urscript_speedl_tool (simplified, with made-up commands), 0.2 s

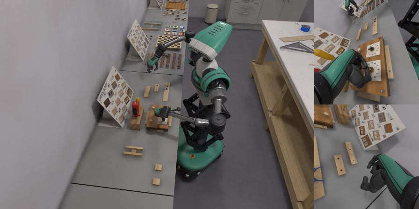R -32 1160 1676, -1 100 1, -81 0 -58, 16, tips 17 25 107, 17 69 108, 6 43 74, -10 41 66, -22 39 60. L 42 1224 1171, -1 100 9, 29 8 -95, 2, tips 17 -33 106, 18 -57 108, 7 -43 69, -10 -41 61, -21 -40 55. Base. Camera 2155, 0 68 73, 100 -1 0

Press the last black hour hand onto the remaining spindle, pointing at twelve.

right: speedl(in_tool([0.000, 0.000, 0.000, 0.00, 0.00, 0.00]), a=5)
right: rq_move(212)
right: set_thumb([0.000, 0.000, 0.000])
right: set_index([0.000, 0.000, 0.000])
right: set_middle([0.000, 0.000, 0.000])
right: set_ring([0.000, 0.000, 0.000])
right: set_little([0.000, 0.000, 0.000])
left: speedl(in_tool([0.002, 0.001, -0.007, 0.00, 0.00, 0.00]), a=5)
left: rq_move(254)
left: set_thumb([0.000, 0.000, 0.000])
left: set_index([0.000, 0.000, 0.000])
left: set_middle([0.000, 0.000, 0.000])
left: set_ring([0.000, 0.000, 0.000])
left: set_little([0.000, 0.000, 0.000])
set_base([0.000, 0.000, 0.00])
